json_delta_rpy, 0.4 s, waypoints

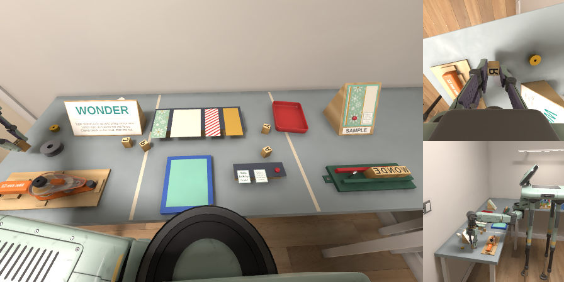R 565 561 71, 1 0 -100, 98 -22 0, 23. Base. Head -3 52. Camera 231 -4 461, 62 -3 -79, -5 -100 0

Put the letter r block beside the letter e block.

{"arm": {"position": {"x": -10.9, "y": -81.4, "z": 61.7}, "rotation": {"roll": 0.1, "pitch": 0.4, "yaw": -13.1}, "grip": 0.17}, "base": {"forward": 0.0, "left": -0.1, "turn_left": 0.0}, "head": {"pan": -0.1, "tilt": -0.1}}
